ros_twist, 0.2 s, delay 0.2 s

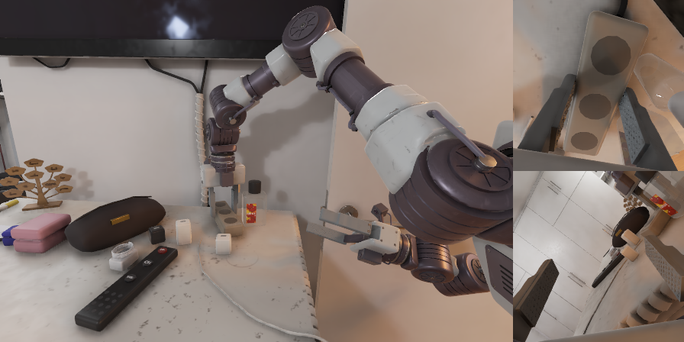R 270 315 84, 11 96 25, 78 7 -63, 104. L 423 545 23, 0 0 -100, 43 -90 0, 49. Camera -218 417 320, 96 6 -26, 7 -100 2

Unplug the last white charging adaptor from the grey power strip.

right_twist: {linear: {x: 0.000, y: 0.000, z: 0.000}, angular: {x: 0.00, y: 0.00, z: 0.00}}
right_gripper: {position: 0.104}
left_twist: {linear: {x: 0.022, y: 0.025, z: 0.001}, angular: {x: 0.00, y: 0.01, z: -0.64}}
left_gripper: {position: 0.040}
